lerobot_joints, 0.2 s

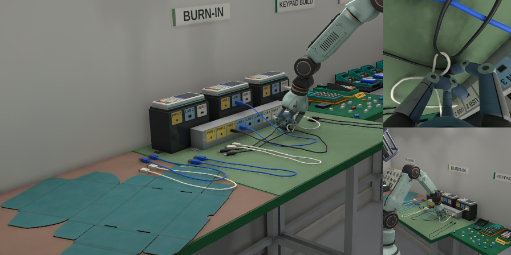R joints -7 16 108 -9 24 13, 525 59 804, 34 1 -94, 94 2 34, 24, tips 0 27 99, 14 8 133, -14 8 133. Torso joints 110. Base. Camera -528 1545 1338, 69 -67 -27, -70 -71 -6
{"j1.pos": -7.4, "j2.pos": 16.1, "j3.pos": 108.1, "j4.pos": -8.5, "j5.pos": 24.1, "j6.pos": 12.8, "grip.pos": 17, "thumb_x.pos": 0.0, "thumb_y.pos": 27.3, "thumb_z.pos": 99.4, "index_x.pos": 13.8, "index_y.pos": 7.9, "index_z.pos": 132.9, "middle_x.pos": -14.0, "middle_y.pos": 8.4, "middle_z.pos": 132.8, "t1.pos": 109.7, "forward.pos": 0.0, "left.pos": 0.0, "turn_left.pos": 0.0}

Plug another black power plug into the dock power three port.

{"j1.pos": -7.4, "j2.pos": 16.4, "j3.pos": 108.5, "j4.pos": -8.8, "j5.pos": 23.4, "j6.pos": 13.1, "grip.pos": 17, "thumb_x.pos": 0.0, "thumb_y.pos": 26.9, "thumb_z.pos": 98.9, "index_x.pos": 13.9, "index_y.pos": 8.6, "index_z.pos": 133.1, "middle_x.pos": -14.0, "middle_y.pos": 8.3, "middle_z.pos": 132.9, "t1.pos": 109.7, "forward.pos": -0.1, "left.pos": 0.0, "turn_left.pos": 0.0}
